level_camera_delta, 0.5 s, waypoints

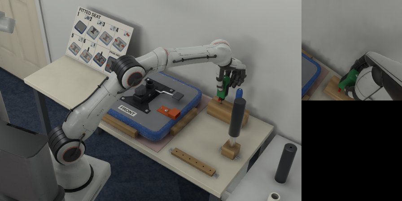R 350 1113 1462, 1 100 0, 61 -1 79, 37, tips 21 37 176, 30 96 178, 6 95 178, -18 91 173, -40 94 155. Base. Camera 1298, 0 64 77, 100 0 0

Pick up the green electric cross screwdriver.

R499468499500500500484t503533490i500480494m501489496r500500500l500499500 B500500500
